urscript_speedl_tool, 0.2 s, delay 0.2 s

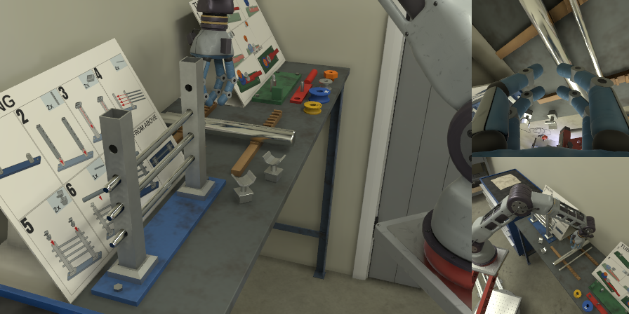R -58 433 1084, -7 98 -21, 75 19 64, 17, tips 19 -17 146, 18 17 146, -18 17 146, -18 -16 146. Base. Camera 539, 0 47 88, 100 0 0

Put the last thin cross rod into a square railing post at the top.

speedl(in_tool([0.079, 0.109, 0.058, -0.01, -0.01, -0.85]), a=5)
rq_move(220)
set_thumb([0.000, 0.000, 0.000])
set_index([0.000, 0.000, 0.000])
set_middle([0.000, 0.000, 0.000])
set_ring([0.000, 0.000, 0.000])
set_base([0.000, 0.000, 0.00])
